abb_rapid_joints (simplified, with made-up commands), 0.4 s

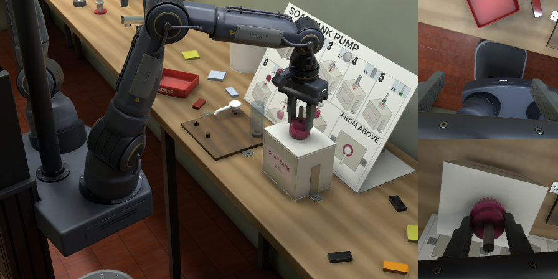R joints -19 21 -57 77 1 79 136, 429 -447 175, 0 0 -100, -16 99 0, 39. L joints -38 6 -6 85 -17 100 31, 351 138 298, 0 0 -100, 0 -100 0, 110. Torso joints 522. Base. Camera -569 -1365 1024, 51 65 -56, 78 -62 -1
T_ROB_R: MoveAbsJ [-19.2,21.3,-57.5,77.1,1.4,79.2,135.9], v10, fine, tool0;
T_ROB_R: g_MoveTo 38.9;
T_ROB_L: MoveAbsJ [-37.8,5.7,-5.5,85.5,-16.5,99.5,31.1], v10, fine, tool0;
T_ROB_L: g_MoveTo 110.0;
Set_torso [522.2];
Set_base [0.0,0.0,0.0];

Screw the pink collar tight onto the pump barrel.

T_ROB_R: MoveAbsJ [-21.6,23.1,-62.2,77.1,4.3,79.3,155.4], v50, fine, tool0;
T_ROB_R: g_MoveTo 34.2;
Set_base [-0.2,0.0,0.0];
